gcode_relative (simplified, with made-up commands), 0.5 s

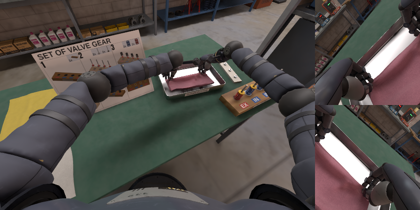R 716 -262 34, 1 0 -100, 90 44 1, 0, tips 17 43 122, 22 57 126, 4 52 124, -12 50 122, -28 52 109. L 667 -75 33, 1 0 -100, -100 -5 0, 0, tips 16 -42 123, 22 -55 126, 4 -53 124, -12 -49 122, -27 -51 110. Base. Head 0 55. Camera 123 0 540, 57 0 -82, 0 -100 0

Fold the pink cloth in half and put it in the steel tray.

T1 G91 G1 X1.4 Y0.3 Z-1.7 A-0.2 B0.2 C0.2 S0.0
T2 G91 G1 X1.6 Y1.4 Z-1.5 A0.0 B0.3 C-0.2 S0.0
